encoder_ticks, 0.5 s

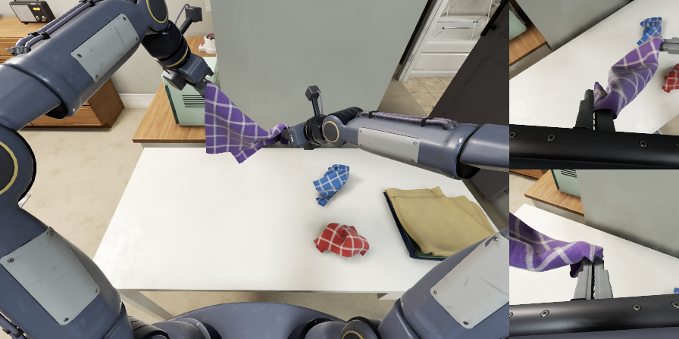R joints 4 20 20 104 -27 15 -3, 574 -99 1137, 67 38 -64, 50 -87 0, 2. L joints -18 23 0 65 -8 72 -25, 567 118 1269, 37 -30 -88, -64 -77 -1, 2. Torso joints 567. Base. Head 0 49. Camera 51 0 1578, 66 0 -75, 0 -100 0
2098,2277,2271,3236,1744,2219,2015,2,1844,2309,2045,2788,1957,2866,1766,2,567,0,0,2048,2049,2603

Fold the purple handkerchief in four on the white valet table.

2099,2277,2272,3234,1745,2220,2014,30,1844,2309,2045,2788,1957,2866,1766,0,567,0,0,2048,2049,2603
